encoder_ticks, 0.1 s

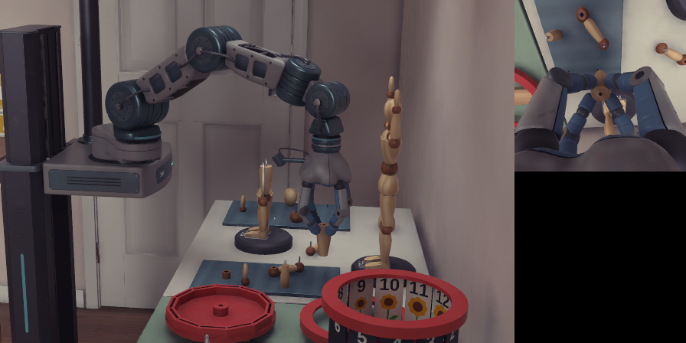R joints 58 -31 50 64 0 66 -68, 596 -368 117, 0 0 -100, 76 65 0, 24, tips 0 -20 157, 21 0 157, 0 23 157, -22 0 157. Torso joints 587. Base. Camera 619 -1902 631, -10 96 -25, 99 11 1
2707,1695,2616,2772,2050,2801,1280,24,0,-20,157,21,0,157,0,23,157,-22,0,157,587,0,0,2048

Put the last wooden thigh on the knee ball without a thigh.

2732,1652,2511,2858,2049,2822,1297,9,0,-14,154,11,0,152,0,11,152,-11,0,152,587,0,0,2048
